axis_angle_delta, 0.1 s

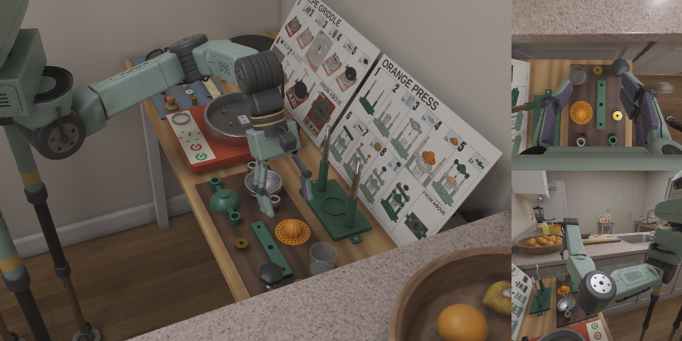R 690 -235 207, 18 -44 -88, -95 -29 -5, 74. Base. Camera 529 -994 947, 10 75 -65, 99 -12 1

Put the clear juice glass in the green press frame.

position: 3.8 -0.2 -2.9; rotation: -0.35 0.01 0.94 10.1
base: 0.0 0.0 0.0
